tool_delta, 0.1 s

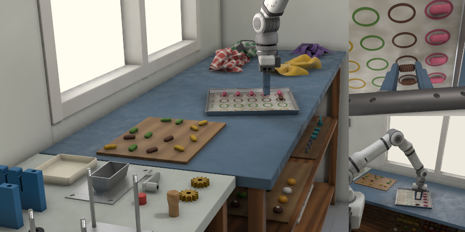R 286 451 1765, 0 100 0, 10 0 100, 30. Base. Camera 490, -1 29 96, 100 5 0

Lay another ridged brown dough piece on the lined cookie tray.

R500499503500500500499 B500500500
